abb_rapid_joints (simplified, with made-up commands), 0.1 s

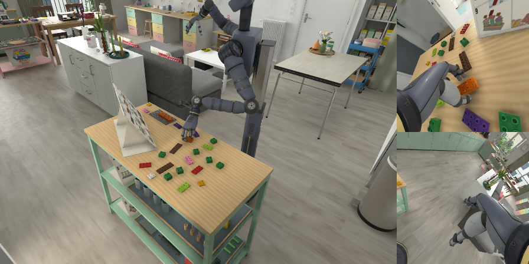R joints 93 44 -54 122 75 -111 67, 461 -167 464, 0 0 -100, 100 0 0, 96, tips 15 -12 123, 21 106 124, 4 106 125, -13 107 122, -28 104 102. L joints -41 19 30 125 -3 -85 79, 199 519 29, 0 0 -100, -2 -100 0, 47, tips 14 -16 124, 24 -78 125, 6 -78 125, -10 -41 66, -22 -39 60. Torso joints 829. Base. Camera -295 1599 893, 30 -76 -57, -92 -38 3
T_ROB_R: MoveAbsJ [93.2,44.0,-53.8,121.9,74.8,-111.4,67.4], v10, fine, tool0;
T_ROB_R: g_MoveTo 96.0;
T_ROB_R: Set_thumb [14.9,-11.9,123.1];
T_ROB_R: Set_index [21.1,105.6,124.2];
T_ROB_R: Set_middle [3.9,106.2,125.3];
T_ROB_R: Set_ring [-12.6,106.7,121.6];
T_ROB_R: Set_little [-28.2,104.3,102.2];
T_ROB_L: MoveAbsJ [-41.4,19.4,30.0,125.4,-3.3,-84.6,78.5], v10, fine, tool0;
T_ROB_L: g_MoveTo 47.3;
T_ROB_L: Set_thumb [14.4,-15.7,124.5];
T_ROB_L: Set_index [24.0,-78.0,125.1];
T_ROB_L: Set_middle [6.0,-77.9,125.0];
T_ROB_L: Set_ring [-9.6,-40.5,66.3];
T_ROB_L: Set_little [-21.6,-39.2,59.6];
Set_torso [828.9];
Set_base [0.0,0.0,0.0];

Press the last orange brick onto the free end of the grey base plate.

T_ROB_L: MoveAbsJ [-41.1,18.9,29.2,124.1,-4.3,-83.4,78.9], v80, fine, tool0;
T_ROB_L: g_MoveTo 47.4;
T_ROB_L: Set_thumb [14.5,-15.5,124.5];
T_ROB_L: Set_index [24.0,-78.1,125.1];
T_ROB_L: Set_middle [6.0,-78.0,124.9];
T_ROB_L: Set_ring [-9.6,-40.6,66.5];
T_ROB_L: Set_little [-21.4,-39.3,59.6];
